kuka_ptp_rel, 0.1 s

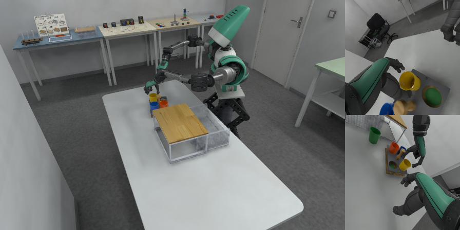R joints 93 56 -88 110 97 -53 -14, 472 -94 122, 2 2 -100, 41 91 2, 70, tips 15 4 124, 23 89 125, 6 89 125, -10 41 66, -22 39 60. L joints 106 46 -107 103 72 -49 43, 553 102 101, 0 -2 -100, -92 40 -1, 64, tips 16 -6 125, 24 -86 126, 6 -85 125, -10 -43 57, -22 -41 51. Torso joints 293. Base. Camera 400 1513 930, 1 -81 -59, -100 1 -2

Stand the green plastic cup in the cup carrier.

R: PTP_REL {A1 0.24, A2 -0.03, A3 0.14, A4 -0.01, A5 0.13, A6 -0.23, A7 0.08}
L: PTP_REL {A1 2.26, A2 0.80, A3 0.53, A4 0.16, A5 3.75, A6 -1.01, A7 -3.24}
L: GRIP(79.6)
L: SET_ring({ring_x 0.0, ring_y 0.8, ring_z 1.1})
L: SET_little({little_x 0.4, little_y 0.4, little_z 1.9})
SET_torso({t1 -1.9})
